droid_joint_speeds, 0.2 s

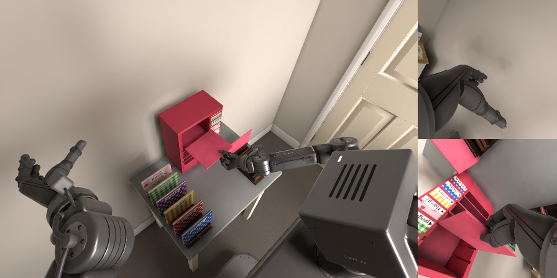R joints 24 60 -63 115 -11 -34 -101, 517 -210 236, 95 27 12, 9 12 -99, 0, tips 12 33 104, 20 43 105, 4 45 105, -8 33 49, -17 32 46. L joints -35 105 75 131 57 -74 161, 491 271 732, 86 -50 -12, -47 -86 21, 81, tips 13 10 103, 18 -89 104, 3 -89 105, -11 -90 102, -24 -88 86. Torso joints 854. Base. Camera 153 225 1076, 43 -42 -80, -66 -75 4

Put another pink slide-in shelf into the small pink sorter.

[0.07, -0.04, -0.02, -0.08, 0.06, 0.04, -0.05, 1.00, 0.000, 0.000, 0.000, 0.000, 0.000, 0.000, 0.000, 0.000, 0.000, 0.000, 0.000, 0.000, 0.000, 0.000, 0.000, 0.00, 0.00, 0.00, 0.00, 0.00, 0.00, 0.00, 0.00, 0.000, 0.000, 0.000, 0.000, 0.000, 0.000, 0.000, 0.000, 0.000, 0.000, 0.000, 0.000, 0.000, 0.000, 0.000, 0.000, 0.000, 0.000, 0.00]
